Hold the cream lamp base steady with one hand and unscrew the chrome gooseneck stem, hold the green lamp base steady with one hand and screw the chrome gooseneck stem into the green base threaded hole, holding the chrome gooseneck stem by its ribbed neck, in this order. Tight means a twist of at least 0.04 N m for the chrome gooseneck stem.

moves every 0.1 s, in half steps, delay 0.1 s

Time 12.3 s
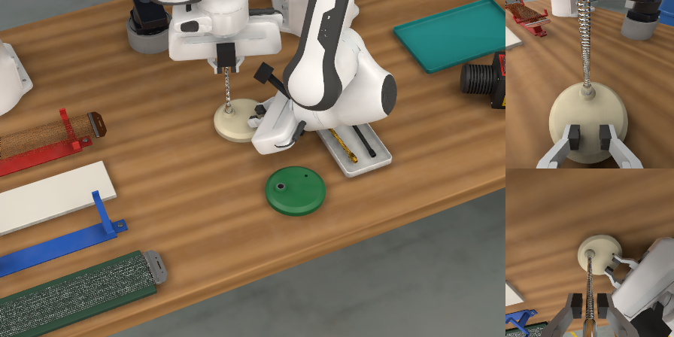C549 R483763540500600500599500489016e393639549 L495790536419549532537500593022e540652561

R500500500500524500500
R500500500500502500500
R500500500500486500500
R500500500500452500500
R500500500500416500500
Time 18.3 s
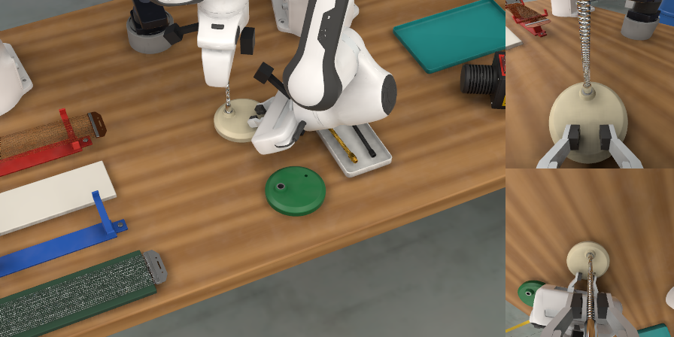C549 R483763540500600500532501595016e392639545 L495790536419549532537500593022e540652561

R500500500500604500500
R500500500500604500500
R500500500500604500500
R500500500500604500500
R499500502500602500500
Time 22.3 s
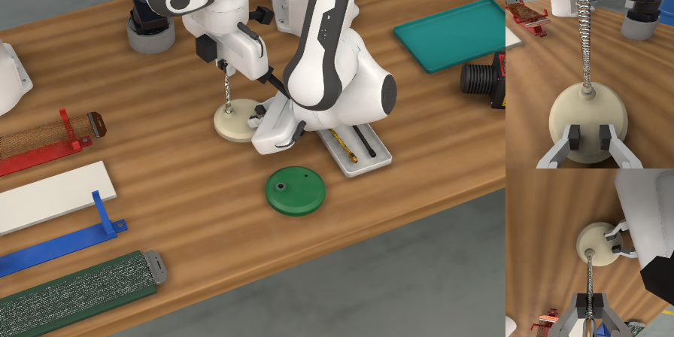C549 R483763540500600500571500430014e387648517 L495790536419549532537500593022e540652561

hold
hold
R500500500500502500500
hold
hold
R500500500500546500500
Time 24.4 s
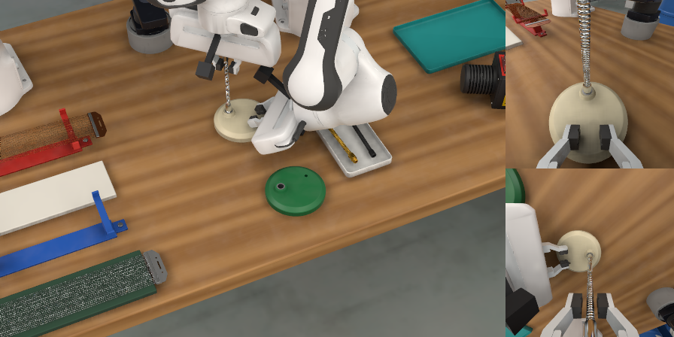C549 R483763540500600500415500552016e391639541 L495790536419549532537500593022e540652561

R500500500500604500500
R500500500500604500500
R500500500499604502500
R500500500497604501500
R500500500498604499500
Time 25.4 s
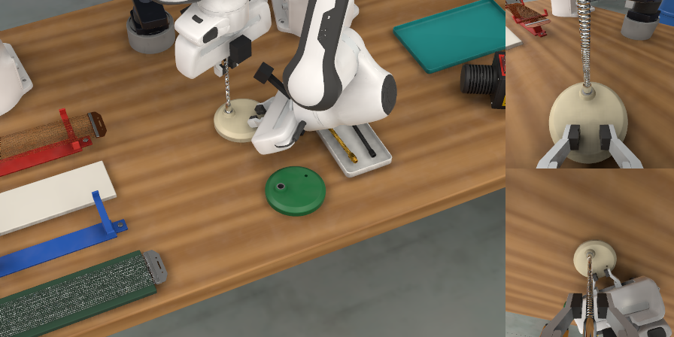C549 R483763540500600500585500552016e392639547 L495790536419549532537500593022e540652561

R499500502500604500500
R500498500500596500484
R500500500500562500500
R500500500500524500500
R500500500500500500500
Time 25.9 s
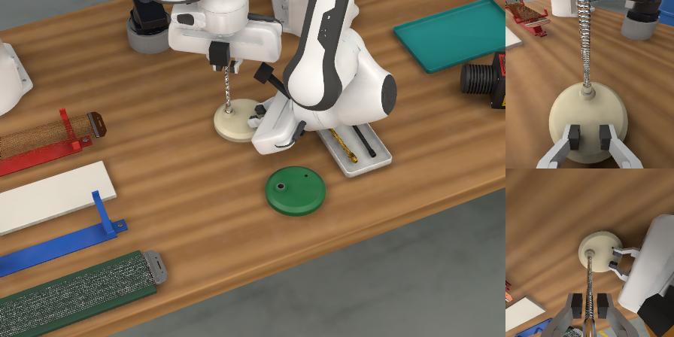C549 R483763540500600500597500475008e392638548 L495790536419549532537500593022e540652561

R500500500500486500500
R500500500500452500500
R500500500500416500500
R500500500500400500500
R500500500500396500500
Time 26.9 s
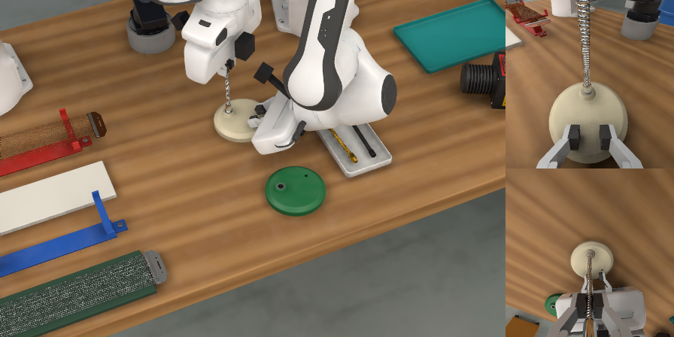C549 R483763540500600500532500595007e392639545 L495790536419549532537500593022e540652561

R498500499500396500500
R498500499500394500500
R498500499500394500500
R499500497500396500500
R499500497500396500500
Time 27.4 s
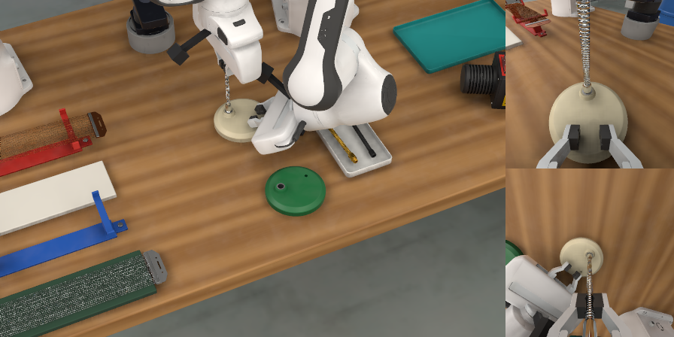C549 R483763540500600500435500576007e391639542 L495790536419549532537500593022e540652561

R499500497500396500500
R499500497500396500500
R499500497500396500500
R501500498500396500500
R501500498500396500500
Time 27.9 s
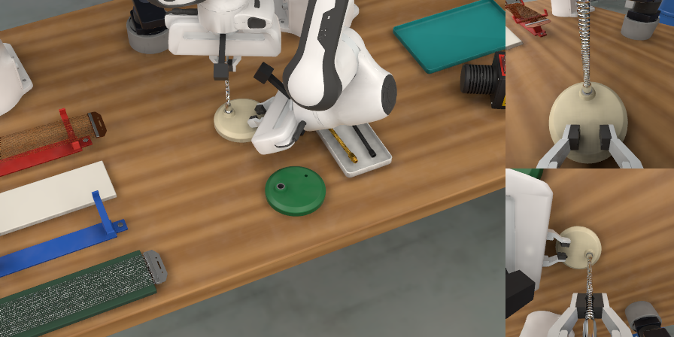C549 R483763540500600500401500484007e391640537 L495790536419549532537500593022e540652561

R501500498502396501500
R501500498502394501500
R501500498502394501500e494512463
R501500498502396501500e494514458
R501500498500396500500
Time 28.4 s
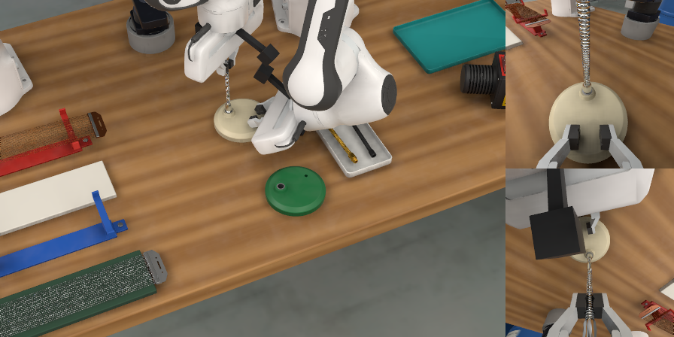C549 R483763540500600500464500407007e389642529 L495790536419549532537500593022e540652561

R503500499502396501500
R503500499502396501500
R503500499501396498500
R502500501503402499510
R502500501502440501509e494520463
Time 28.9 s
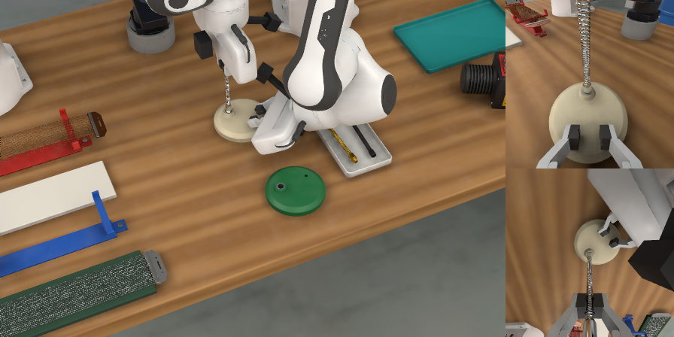C549 R483763540500600500560500420007e387648517 L495790536419549532537500593022e540652561

R502500501500482500500e497510481
hold
hold
hold
R500500500500546500500
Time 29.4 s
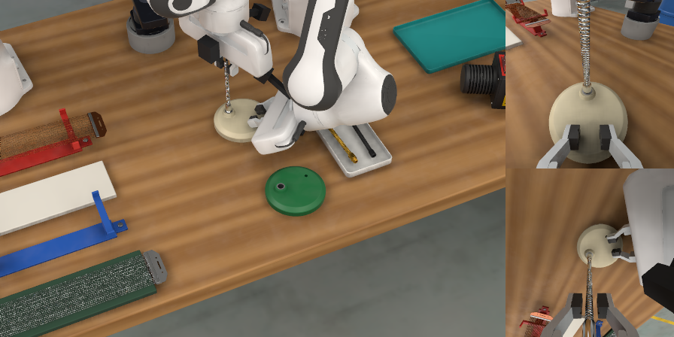C549 R483763540500600500573500432016e386649515 L495790536419549532537500593022e540652561

R500500500500592500500
R500500500500606500500
R498500499500606500500
R500500500498604499500
R500500500498604499500
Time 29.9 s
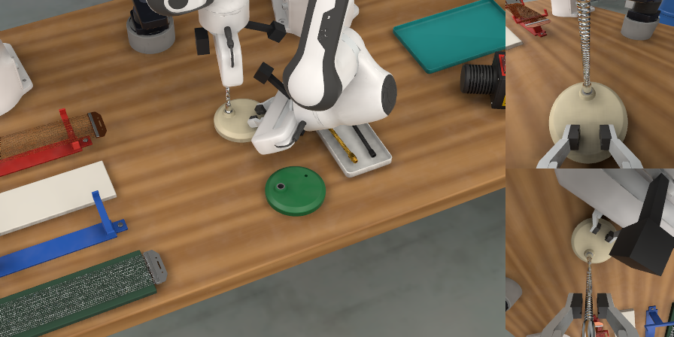C549 R483763540499600500495500400016e389644526 L495790536419549532537500593022e540652561

R500500500500604500500
R500500500501604498500
R499500502498604499500
R500498500498604499500
R502498501498604499500
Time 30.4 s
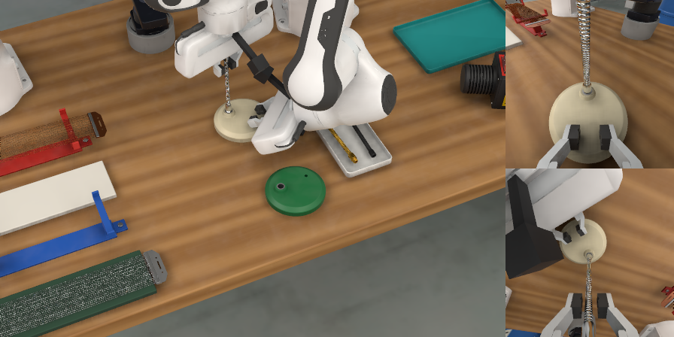C549 R483763540500600500412500452016e390641535 L495790536419549532537500593022e540652561

R500500500500604500500
R499500502500602500500
R500500500498602499500
R500500500498604499500
R500500500500604500500
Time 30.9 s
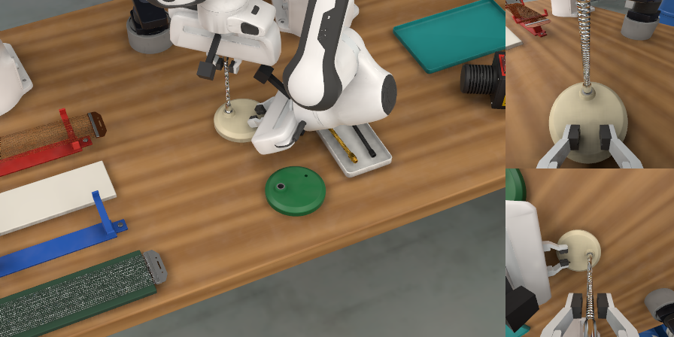C549 R483763540500600500413500550016e391639540 L495790536419549532537500593022e540652561

R500500500500604500500
R500500500500604500500
R500500500500604500500
R500500500499604502500
R500500500499604502500
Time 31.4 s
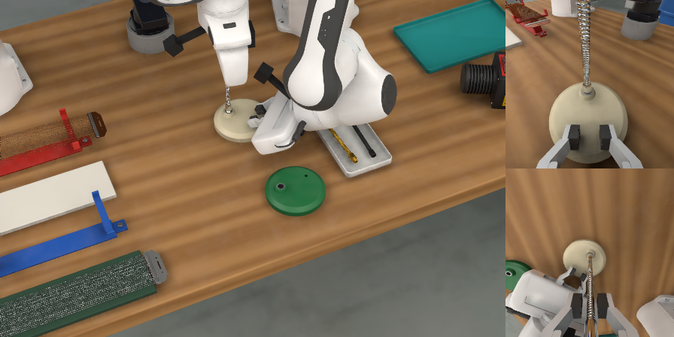C549 R483763540500600500498500600016e392639544 L495790536419549532537500593022e540652561

R500500500500604500500
R500500500498604499500
R500500500498604499500
R499500502500602500500
R500500500500604500500
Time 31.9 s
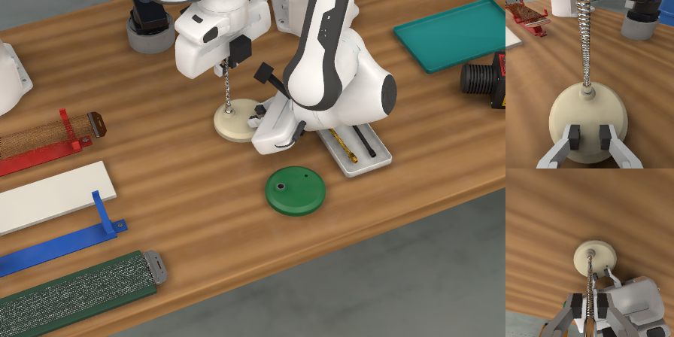C549 R483763540500600500584500554016e392638547 L495790536419549532537500593022e540652561

R500500500500604500500
R500500500500596500484
R500500500500562500500
R500500500500524500500
R500500500500502500500
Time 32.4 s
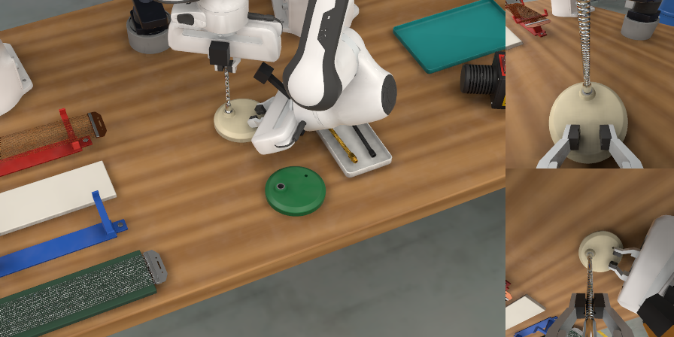C549 R483763540500600500597500477007e392638548 L495790536419549532537500593022e540652561

R500500500500486500500
R500500500500452500500
R500500500500416500500
R500500500500400500500
R500500500500396500500
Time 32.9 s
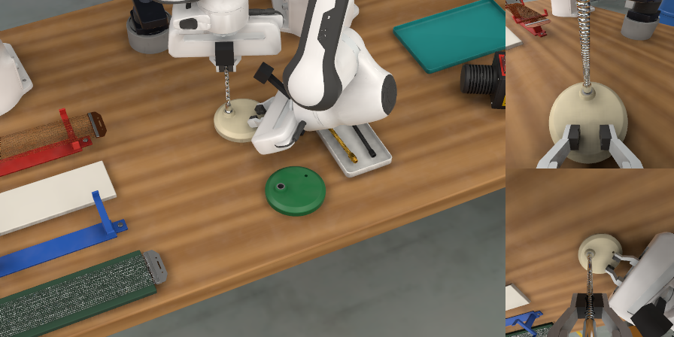C549 R483763540500600500597500522007e392638547 L495790536419549532537500593022e540652561

R500500500500396500500
R500500500500396500500
R500500500500396500500
R500500500500396500500
R498500499500394500500
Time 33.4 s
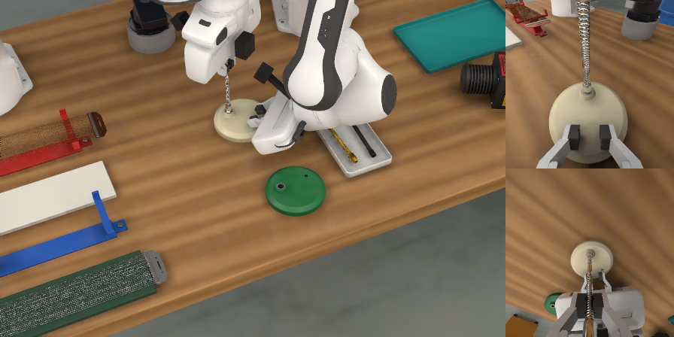C549 R483763540500600500531500595007e392639545 L495790536419549532537500593022e540652561

R498500499500394500500
R498500499500396500500
R498500499500396500500
R499500497500396500500
R499500497500396500500
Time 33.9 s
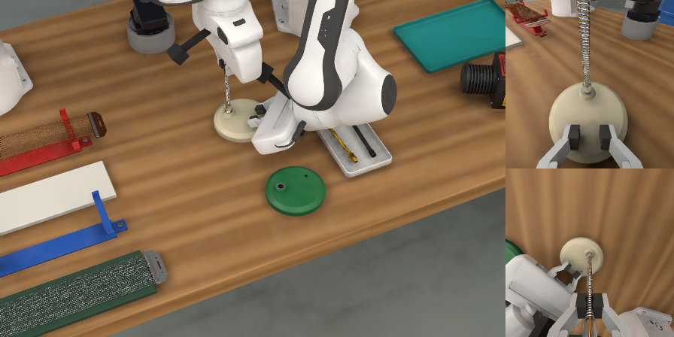C549 R483763540500600500434500575007e391639541 L495790536419549532537500593022e540652561

R499500497500396500500
R499500497500396500500
R499500497500396500500
R501500498500396500500
R501500498500396500500
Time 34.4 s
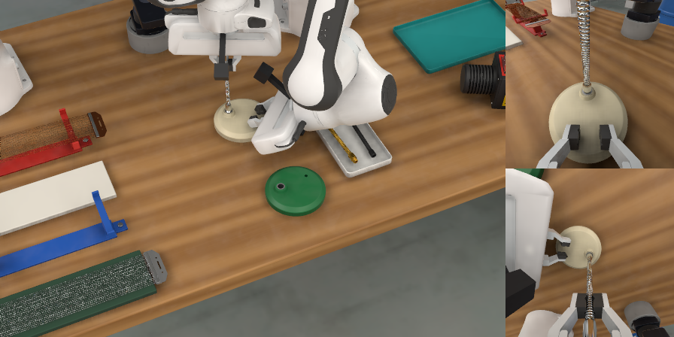C549 R483763540500600500401500483007e390640537 L495790536419549532537500593022e540652561

R501500498500394500500e495508467
R501500498500394500500
R501500498502396501500
R501500498502396501500
R501500498500396500500
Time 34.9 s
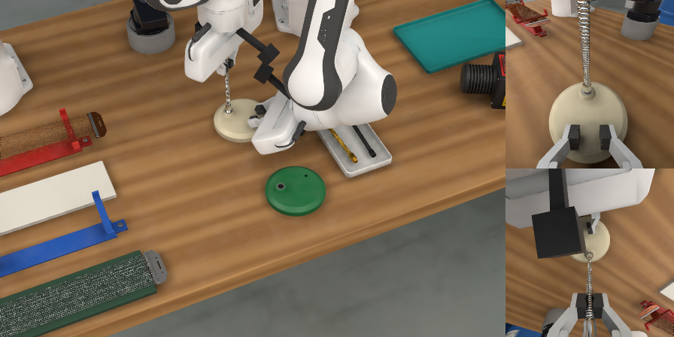C549 R483763540500600500465500407007e389643528 L495790536419549532537500593022e540652561

R503500499502396501500
R503500499502396501500
R503500499503394499500
R502500501503402499510
R502500501500442500509e495520467
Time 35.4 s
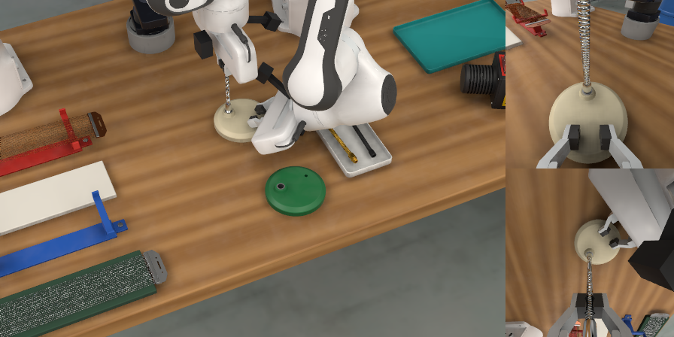C549 R483763540500600500562500421007e386648516 L495790536419549532537500593022e540652561

R502500501500482500500e498510484
hold
hold
hold
hold
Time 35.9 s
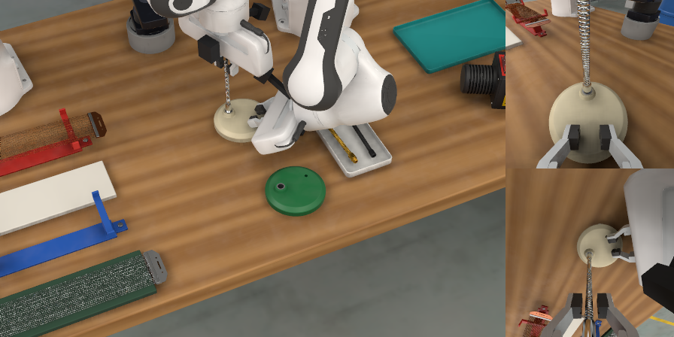C549 R483762540500600500574500433016e386649514 L495790536419549532537500593022e540652561

hold
R500500500500546500500
R500500500500592500500
R500500500500606500500
R498500499500604500500
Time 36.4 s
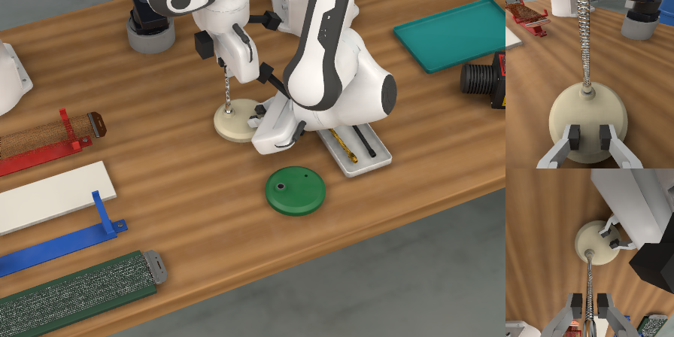C549 R483763540499600500527500404016e387646520 L495790536419549532537500593022e540652561

R500500500498604499500
R500500500498604499500
R500500500500604500500
R500500500500604500500
R500500500498604499500
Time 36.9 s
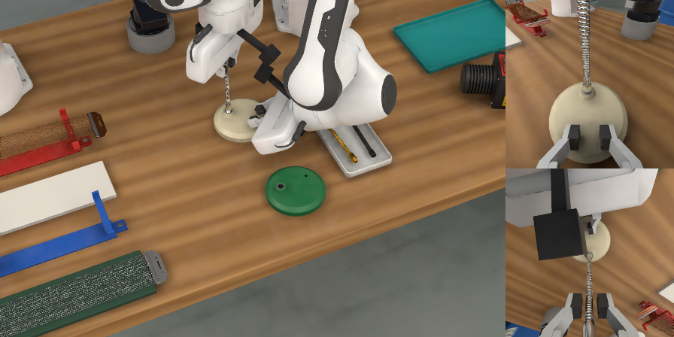C549 R483763540499600500432500427016e389642530 L495790536419549532537500593022e540652561

R500498500498604499500
R500498500498604499500
R500500500498604499500
R500500500500604500500
R500500500500602500500
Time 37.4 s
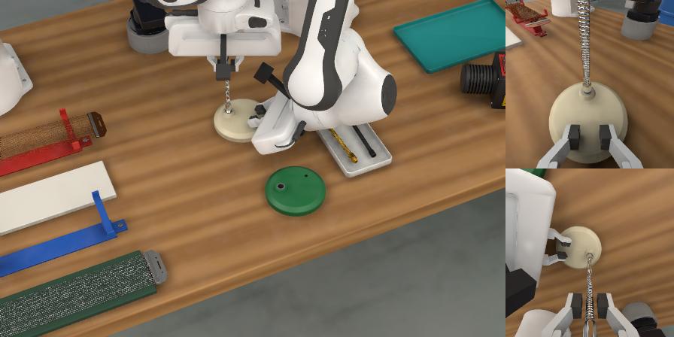C549 R483763540500600500402500521016e390640538 L495790536419549532537500593022e540652561

R500500500498602499500
R500500500498604499500
R500500500500604500500
R499500502500604500500
R499500502500604500500
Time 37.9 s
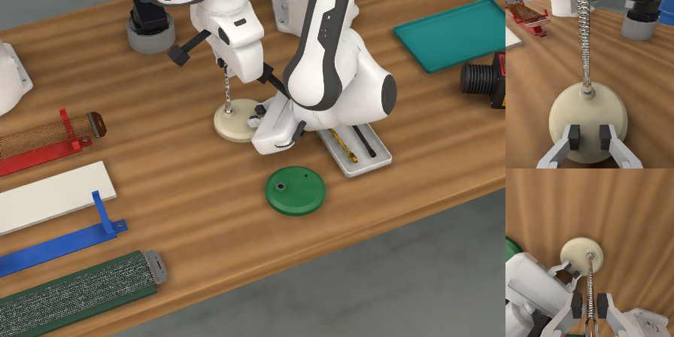C549 R483763540500600500467500594016e391639542 L495790536419549532537500593022e540652561

R500500500500604500500
R501500498499604502500
R500500500499604502500
R500500500498604499500
R500500500498604499500
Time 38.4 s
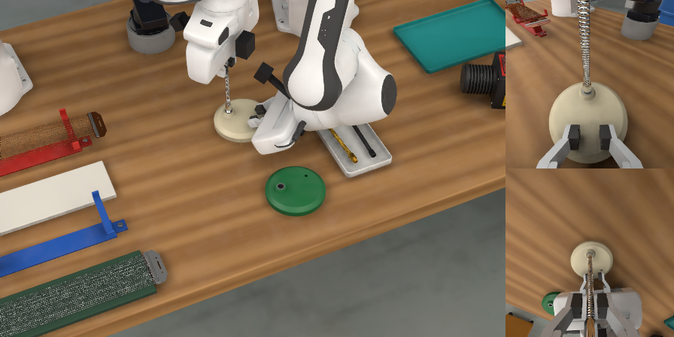C549 R483763540500600500563500577016e392639546 L495790536419549532537500593022e540652561

R499500502500602500500
R500500500500602500500
R500500500500604500500
R500500500500598500484
R500500500500562500500
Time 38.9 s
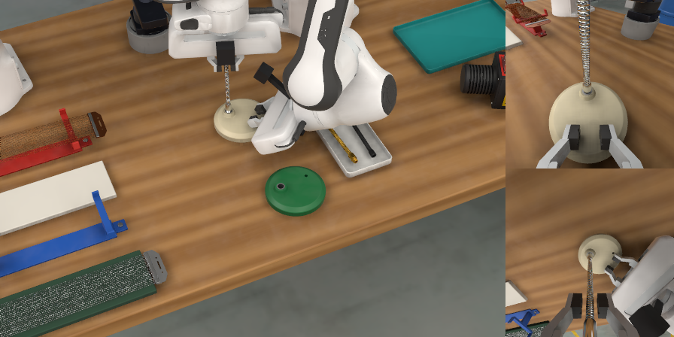C549 R483763540500600500599500488016e392638548 L495790536419549532537500593022e540652561

R500500500500524500500
R502500501500502500500
R502500501500486500500
R502500501500450500500
R500500500500416500500
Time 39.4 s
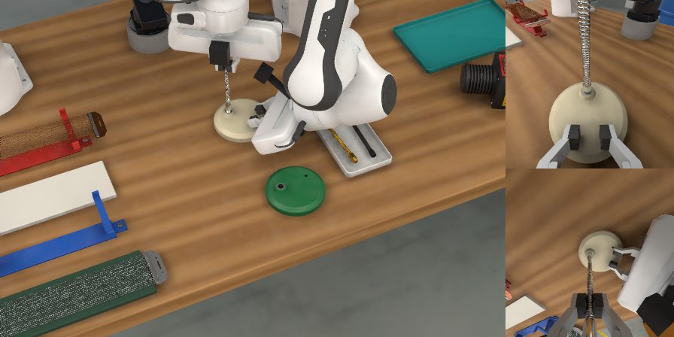C549 R483763540500600500600500494007e392638548 L495790536419549532537500593022e540652561

R500500500500398500500
R499500502500396500500
R500500500500396500500
R500500500500396500500
R500500500500396500500
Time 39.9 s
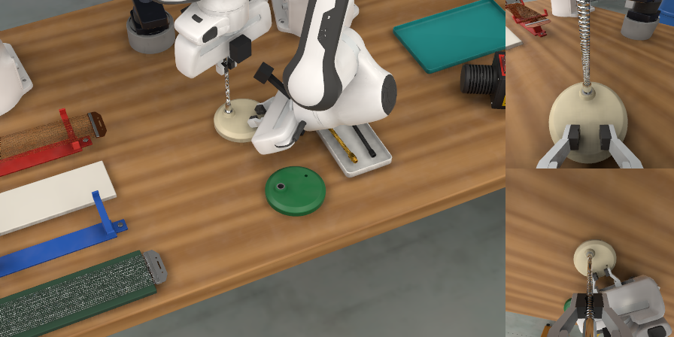C549 R483763540500600500558500582007e392639545 L495790536419549532537500593022e540652561

R500500500500396500500
R498500499500394500500
R498500499500394500500
R498500499500396500500
R498500499500396500500
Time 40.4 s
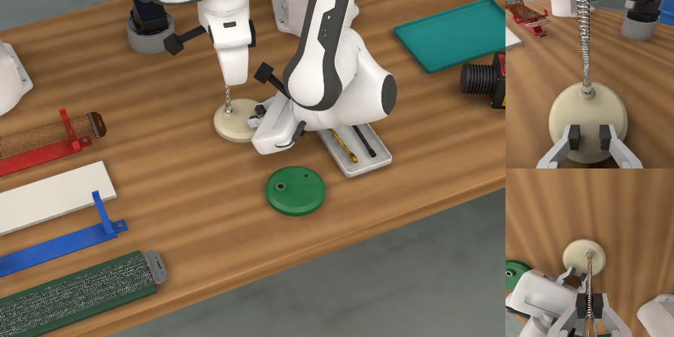C549 R483762540500600500459500591007e391639543 L495790536419549532537500593022e540652561

R499500497500396500500
R499500497500396500500
R499500497500396500500
R499500497500396500500
R499500497500396500500
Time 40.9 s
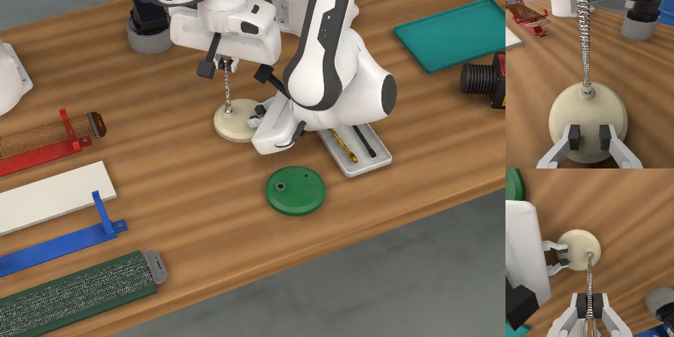C549 R483762540500600500401500512007e390640539 L495790536419549532537500593022e540652561

R501500498500394500500
R502500496500394500500e496508470
R502500496500396500500e494508465
R502500496500396500500
R501500498500396500500
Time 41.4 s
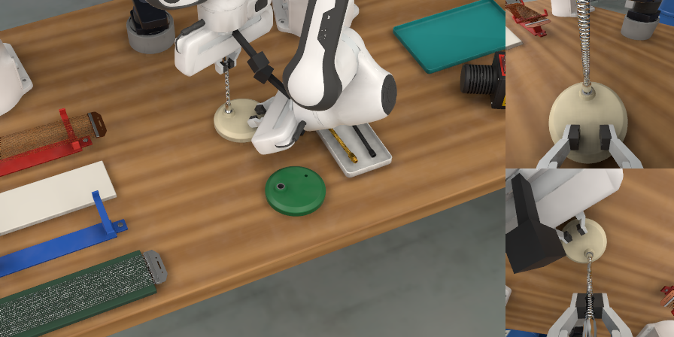C549 R483762540500600500439499421007e389641531 L495790536419549532537500593022e540652561

R501500498502396501500
R503500499502396501500
R503500499502396501500
R503500499502396501500
R503500499503394499500
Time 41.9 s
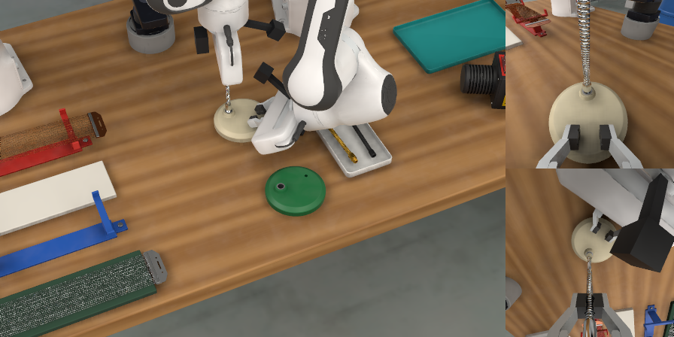C549 R483762540499600500536500407007e387646520 L495790536419549532537500593022e540652561

R502500501503402499510
R502500501500442500509e495520467
R502500501500482500500
hold
hold
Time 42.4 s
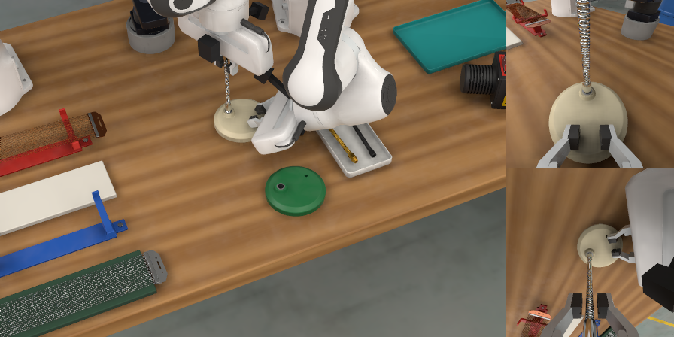C549 R483762540500600499575500434016e386650513 L495790536419549532537500593022e540652561

hold
R500500500500546500500
R500500500500590500500
R500500500500604500500
R500500500500604500500
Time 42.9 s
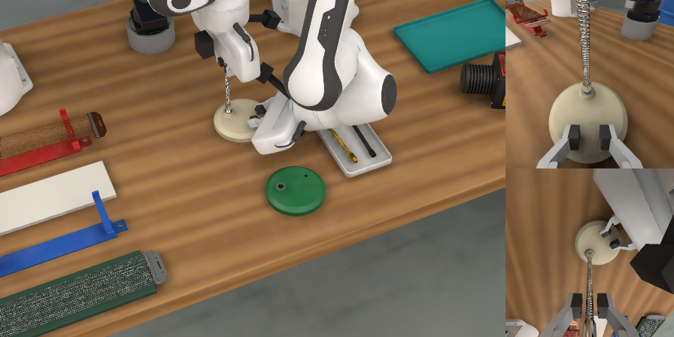C549 R483762540499600500530500404016e387647519 L495790536419549532537500593022e540652561

R500500500498604499500
R500500500498604499500
R500500500501604498500
R499500502501602498500
R500500500498602499500
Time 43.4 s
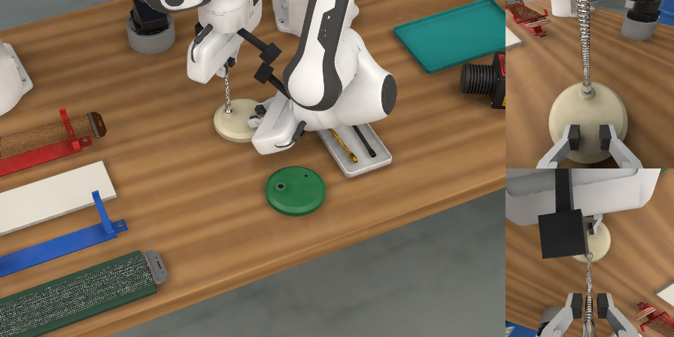C549 R483762540500600501434500425016e389642530 L495790536419549532537500593022e540652561

R500498500497602501500
R500498500500602500500
R500500500500602500500
R500500500498602499500
R500500500498602499500
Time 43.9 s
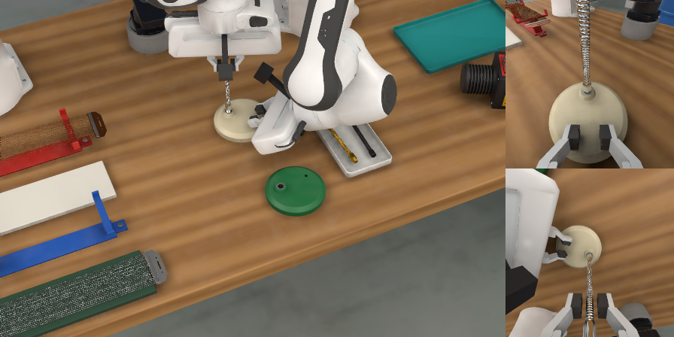C549 R483762540500600500401500516016e390640537 L495790536419549532537500593022e540652561

R500500500498602499500
R500500500500604500500
R501500503500604500500
R500500500500602500500
R500500500500602500500
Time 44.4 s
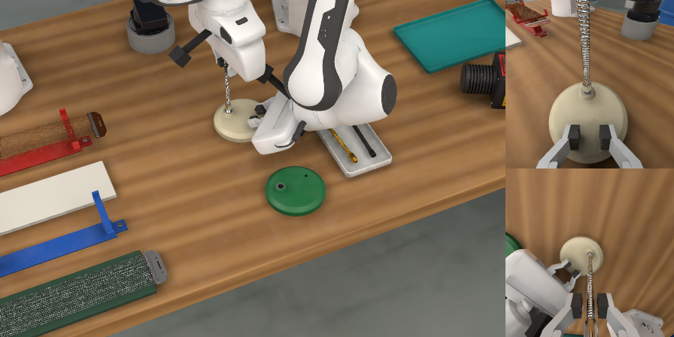C549 R483762540500600500462500592016e391639542 L495790536419549532537500593022e540652561

R500500500499602502500
R499500502499602502500
R500500500498596499484
R500500500498562499500
R500500500500522500500
